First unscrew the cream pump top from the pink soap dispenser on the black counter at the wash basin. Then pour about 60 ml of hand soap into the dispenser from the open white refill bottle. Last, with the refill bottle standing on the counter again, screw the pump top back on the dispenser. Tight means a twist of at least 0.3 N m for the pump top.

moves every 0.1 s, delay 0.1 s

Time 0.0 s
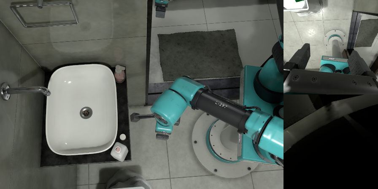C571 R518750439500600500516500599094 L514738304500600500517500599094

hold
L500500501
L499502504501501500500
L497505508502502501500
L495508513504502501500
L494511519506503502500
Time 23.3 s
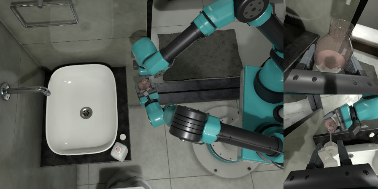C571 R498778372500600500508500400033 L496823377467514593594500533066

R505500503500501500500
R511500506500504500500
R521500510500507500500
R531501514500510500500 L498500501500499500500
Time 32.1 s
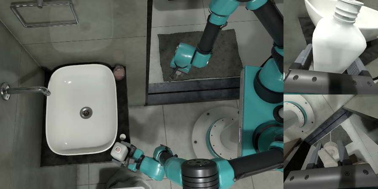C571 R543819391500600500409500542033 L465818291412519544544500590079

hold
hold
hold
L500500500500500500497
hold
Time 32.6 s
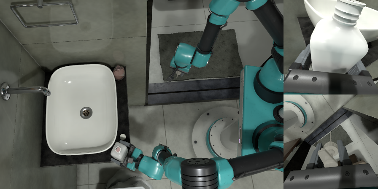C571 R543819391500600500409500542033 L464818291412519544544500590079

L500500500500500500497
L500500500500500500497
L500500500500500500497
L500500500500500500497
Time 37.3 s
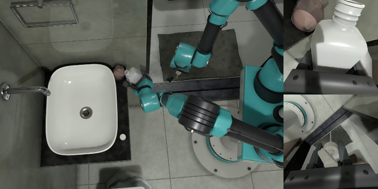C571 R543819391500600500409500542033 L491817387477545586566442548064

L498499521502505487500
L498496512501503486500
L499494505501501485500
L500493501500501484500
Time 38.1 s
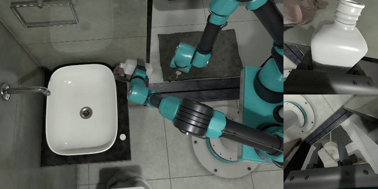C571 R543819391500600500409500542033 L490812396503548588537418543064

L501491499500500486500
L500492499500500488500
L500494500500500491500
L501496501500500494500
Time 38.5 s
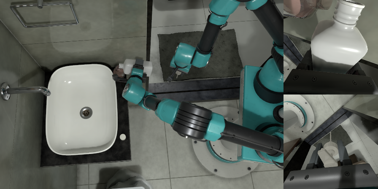C571 R543819391500600500409500542033 L491809396511547588521413544064

hold
hold
L499496500501500496500
L499494500500500492500
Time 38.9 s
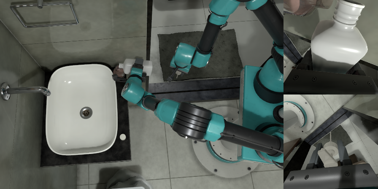C571 R543819391500600500409500542033 L491808396514546588516411544064

L500493500500501491500
L500493500500501491500
L499493499500500491500
L500494499500500491500
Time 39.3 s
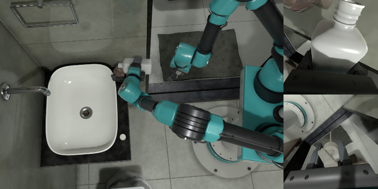C571 R543819391500600500409500542033 L490805396520544588504410544064

hold
L500499500500500498500
hold
hold
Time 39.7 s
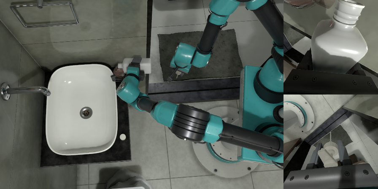C571 R543819391500600500409500542033 L491804396523542588498410544064

hold
L500498500500500498500
L500496500500500496500
L499495500500500495500
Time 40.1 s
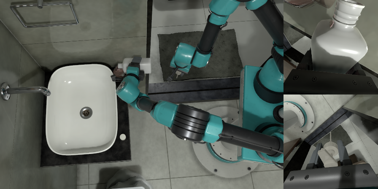C571 R543819391500600500409500542033 L491803396524542588496410544064

L499495500500500495500
L499495500500500495500
L499495500500500495500
hold
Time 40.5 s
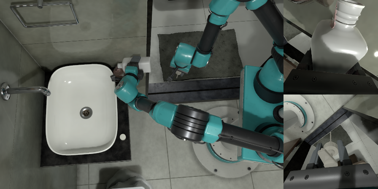C571 R543819391500600500409500542033 L490802396527540588490411544064

L500499500500500499500
hold
hold
hold
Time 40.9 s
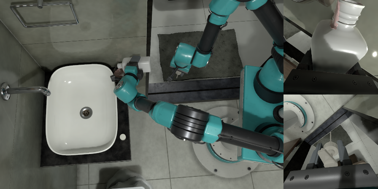C571 R543819391500600500409500542033 L490801396528539588487411544064

hold
hold
hold
hold
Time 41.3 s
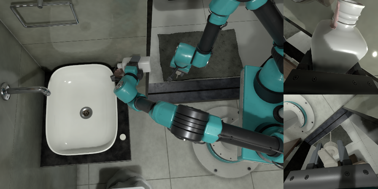C571 R543819391500600500409500542033 L490801396528539588487411544064

hold
hold
hold
hold
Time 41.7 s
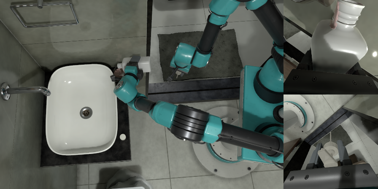C571 R543819391500600500409500542033 L490801396528539588487411544064

hold
hold
L500499500500500499500
hold
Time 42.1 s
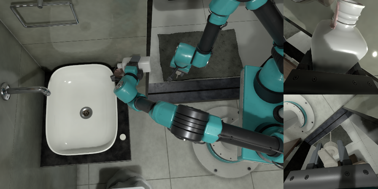C571 R543819391500600500409500542033 L490801396528539588487411544064

L500499500500500499500
hold
L499499500500500499500
hold
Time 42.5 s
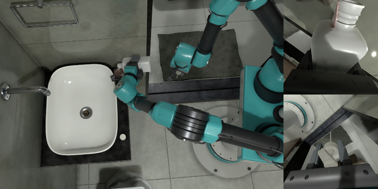C571 R543819391500600500409500542033 L490801396528539588486411544064

hold
hold
L500499500500500499500
L500498500500500498500
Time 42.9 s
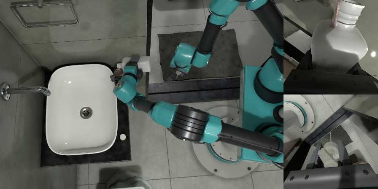C571 R543819391500600500409500542033 L490800396529539588485411544064

hold
L500499500500500499500
L500499500500500498500
L499498500
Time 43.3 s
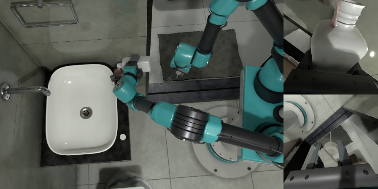C571 R543819391500600500409500542033 L490800396530538588483412544064

L499498500500500499500
L500498500500500499500
hold
hold
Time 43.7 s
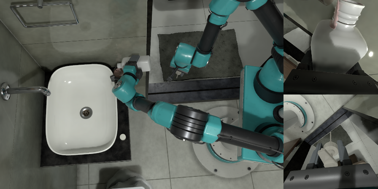C571 R543819391500600500409500542033 L490799396530538588481412544064

hold
hold
hold
hold
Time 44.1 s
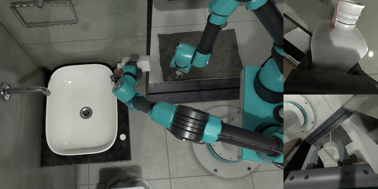C571 R543819391500600500409500542033 L490799396530538588481412544064

hold
hold
hold
hold
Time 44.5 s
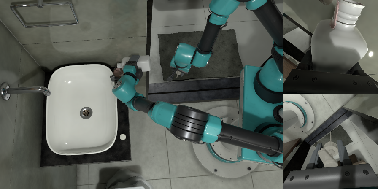C571 R543819391500600500409500542033 L490799396530538588481412544064

hold
hold
hold
hold
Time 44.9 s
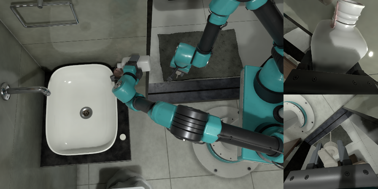C571 R543819391500600500409500542033 L490799396530538588481412544064

hold
hold
hold
hold
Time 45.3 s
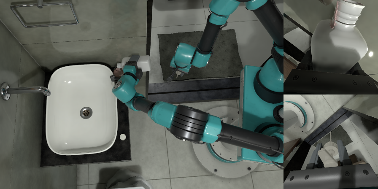C571 R543819391500600500409500542033 L490799396530538588481412544064

hold
hold
hold
hold
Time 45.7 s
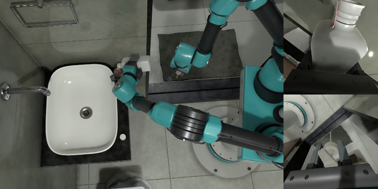C571 R543819391500600500409500542033 L490799396530538588481412544064

L500501500
L501505500500500505500
L501508499500500510500
L501502500500500504500
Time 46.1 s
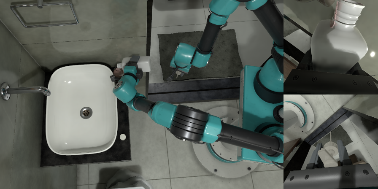C571 R543819391500600500409500542033 L490801396528539588486411544064

L500497500500500497500
L500501500500500502500
L501508500500500510500
L502512500500500515500
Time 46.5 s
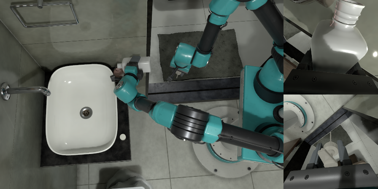C571 R543819391500600500409500542033 L490802396526540588490411544064

L501514500500500517500
L500514500500500518500
L499513500500500518500
L499511500500500517500
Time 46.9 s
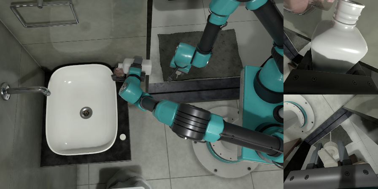C571 R543819391500600500409500542033 L490808396516545588513411544064

L499510500501500515500
L499508500501499514500
L500508500500499513500
L499507500500500513500
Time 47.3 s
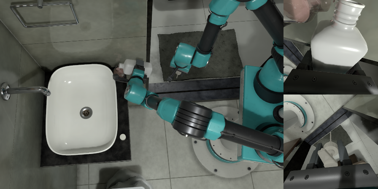C571 R543819391500600500409500542033 L490812396505547588533416543064

L498507500500500513500
L499506500500500513500
L500505500500500513500
L500505499500499514500
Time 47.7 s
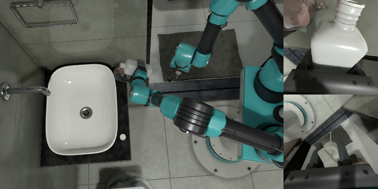C571 R543819391500600500409500542033 L490815396496547588548423542064

L500505497500499515500
L501504489499497515500
L502502479498496514500
L501498467497494514500
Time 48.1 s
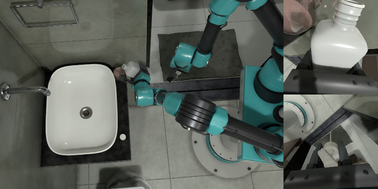C571 R543819391500600500409500542033 L490817392484545588563436544064

L500497457496491513500
L500495453496490512500
L500494450496490512500
L499495449496490511500
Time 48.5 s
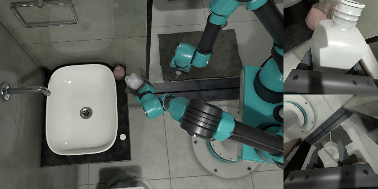C571 R543819391500600500409500542033 L490815374465544582567451555064

L498495448496490511500
L495496448496490512500
L493496449496491512500
L491497448496491511500
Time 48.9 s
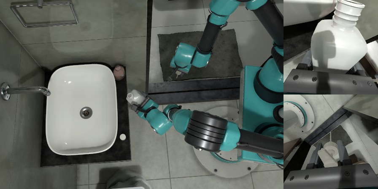C571 R543819391500600500409500542033 L489813351446541573566466567064

L490497447496490511500
L490498448497490511500
L490498449497490511500
L489498448496490511500
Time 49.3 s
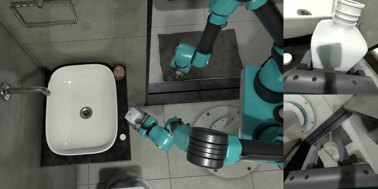C571 R543819391500600500409500542033 L484812329430534562560481578064

L490498449496491511500
L490498449497491511500
L489498452497491510500
L485501459497493508500
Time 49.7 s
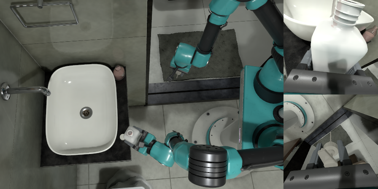C571 R543819391500600500409500542033 L480811306417524550550494586064

L481503468498495506500
L477507477499497503500
L475509485500498501500
L479509491
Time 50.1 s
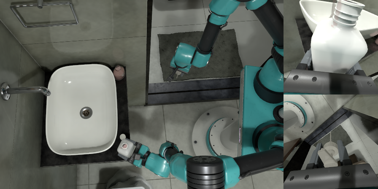C571 R543819391500600500409500542033 L471813293412519544545500589064

L485509495
L492509497
L497506498
L499504500
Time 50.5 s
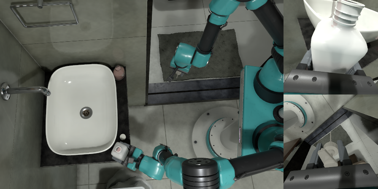C571 R543819391500600500409500542033 L465817291412519544544500590064

L500503500
hold
hold
hold
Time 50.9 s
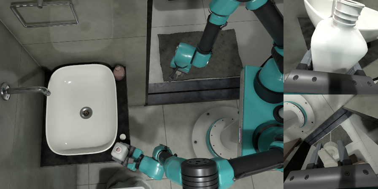C571 R543819391500600500409500542033 L465818291412519544544500590064

hold
L500501500
L500501500500500500500
hold
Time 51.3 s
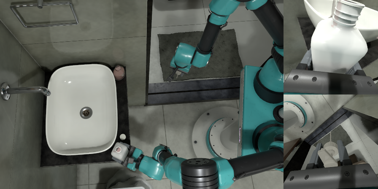C571 R543819391500600500409500542033 L465818291412519544544500590064

L500501500500500500513
hold
hold
hold
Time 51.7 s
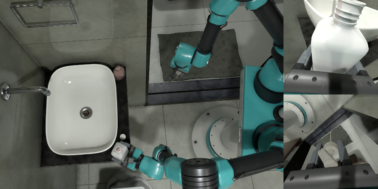C571 R543819391500600500409500542033 L465818291412519544544500590076

hold
hold
L503500499
L508500497
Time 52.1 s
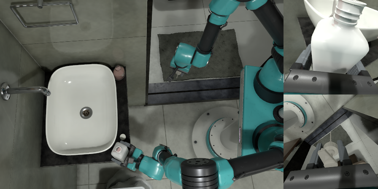C571 R543819391500600500409500542033 L465818291412519544544500590077

L515500493
L521500490
L528499489
L531499492
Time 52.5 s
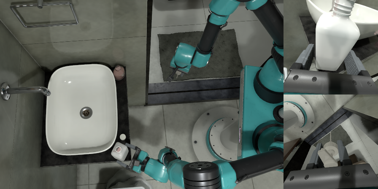C571 R543819391500600500409500542033 L473818288412519544544500590077

L531500501
L529500512
L523500525
L515500536
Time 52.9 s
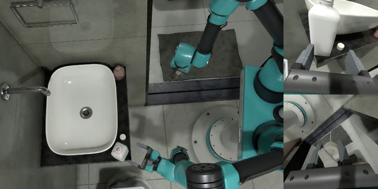C571 R543819391500600500409500542033 L486818290412519544544500590077

L508500544
L502500548
L499500549
L498501549
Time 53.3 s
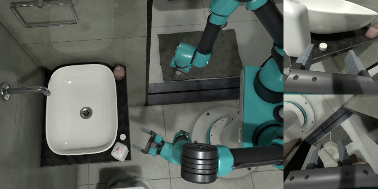C571 R543819391500600500409500542033 L489818309412519544544500590077

L498501549500501500500
L498502549500502500500
L498502549501504501500
L498503549501506502500
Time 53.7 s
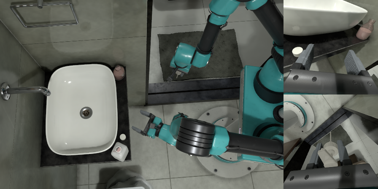C571 R543819391500600500409500542033 L488819331413519546546500589077

L498505549501506502500
L499505550501507502500
L499505549501507502500
L498505548501507501500
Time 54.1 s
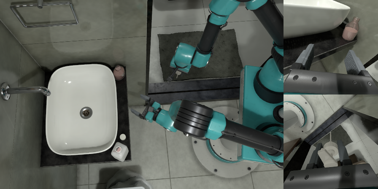C571 R543819391500600500409500542033 L488821353417515554555500584077

L496505547501507501500
L494506544501506501500
L489508539500505501500
L484509532500504500500
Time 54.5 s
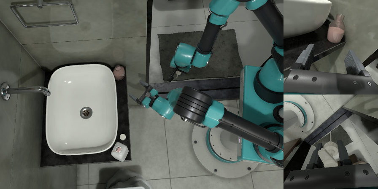C571 R543819391500600500409500542033 L486823371422513561562500579077

L481509525500503500500
L482508519499503499500
L486506512
L492504507
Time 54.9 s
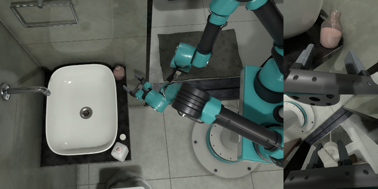C571 R543819391500600500409500542033 L478827383426514565566500575077

L496502503
hold
hold
hold
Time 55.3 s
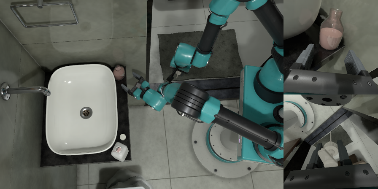C571 R543819391500600500409500542033 L477828384426514565566500575077

L498500501
L494500504
L490500507
L487500510
